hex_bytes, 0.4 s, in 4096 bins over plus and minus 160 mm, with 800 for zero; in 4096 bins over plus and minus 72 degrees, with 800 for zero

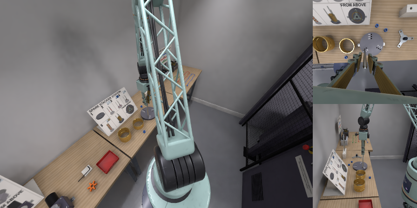R -88 667 710, 0 100 1, 67 0 74, 26. Camera 908, 0 70 72, 100 0 0

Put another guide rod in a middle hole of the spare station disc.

8008043ED7FB7FE50DD9F
